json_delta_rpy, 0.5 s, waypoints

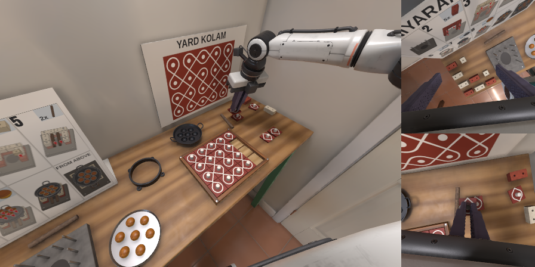R 619 -309 74, 27 1 -96, 5 -100 1, 10. L 275 430 238, 0 0 -100, 0 -100 0, 128. Base. Head -16 45. Camera 148 -22 449, 68 -19 -71, -27 -96 0

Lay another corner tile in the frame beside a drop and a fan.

{"right": {"position": {"x": -106.4, "y": 36.4, "z": -4.1}, "rotation": {"roll": 0.3, "pitch": 0.7, "yaw": 5.3}, "grip": 0.00}, "left": {"position": {"x": 0.2, "y": 0.0, "z": -0.1}}}
